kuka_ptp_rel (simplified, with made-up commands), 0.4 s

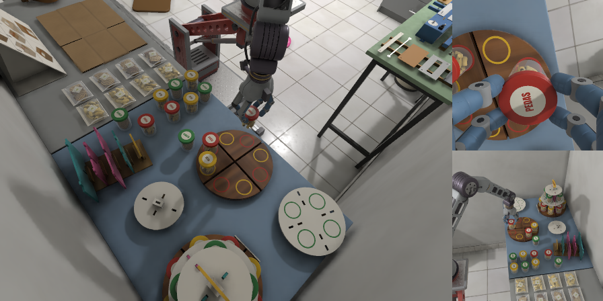R joints 49 39 98 0 43 -125, 638 -440 954, 0 0 -100, 24 97 0, 42, tips 18 -29 146, 18 29 146, -18 28 146, -18 -28 146. Torso joints 471. Base. Camera 914 -846 1543, -33 37 -87, 67 74 7

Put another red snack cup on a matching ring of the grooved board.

PTP_REL {A1 -0.78, A2 0.59, A3 -2.07, A4 -0.01, A5 1.48, A6 0.79}
GRIP(27.1)
